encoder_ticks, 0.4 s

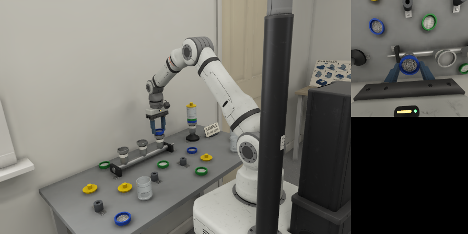R joints 1 40 83 0 57 -9, 677 -7 134, 0 0 -100, -15 99 0, 54. Torso joints 476. Base. Camera -382 613 585, 78 -54 -30, -58 -81 -6
2055,2504,2993,2048,2697,1945,54,476,0,0,2048

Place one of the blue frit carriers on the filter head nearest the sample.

2055,2512,2999,2048,2683,1945,44,476,0,0,2048
